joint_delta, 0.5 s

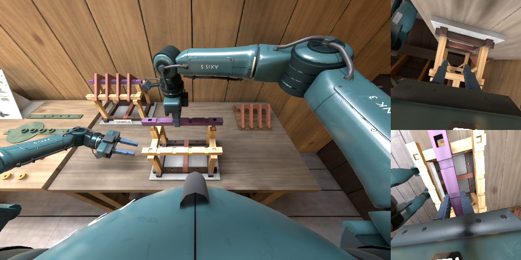R joints 99 1 -98 77 -81 85 -15, 459 67 281, 2 0 -100, 100 0 2, 24. L joints 56 63 -89 72 -22 68 63, 434 275 132, 0 -91 -41, 100 0 0, 38. Torso joints 473. Base. Head 0 48. Camera 108 0 619, 67 0 -74, 0 -100 0

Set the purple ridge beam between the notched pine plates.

R477492486489490487501476 L500500500500500500500500 B500500500
